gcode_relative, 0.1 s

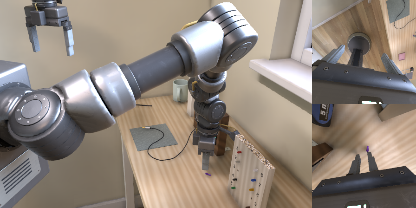R 480 -484 36, 0 -2 -100, -99 -12 0, 22. L 386 -22 400, 0 0 -100, 0 -100 0, 110. Camera -260 -586 631, 83 31 -46, 35 -94 0

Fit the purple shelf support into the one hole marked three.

T1 G91 G1 X-1.9 Y-0.8 Z-1.1
